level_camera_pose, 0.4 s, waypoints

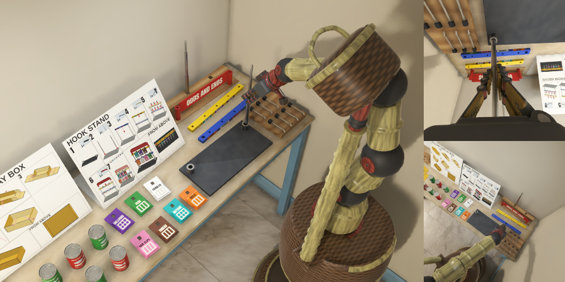R 159 1282 1259, -37 85 38, -70 0 -71, 11. Base. Camera 1481, 1 78 63, 100 -1 0
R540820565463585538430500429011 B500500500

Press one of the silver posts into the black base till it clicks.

R539821565462585537430499429000
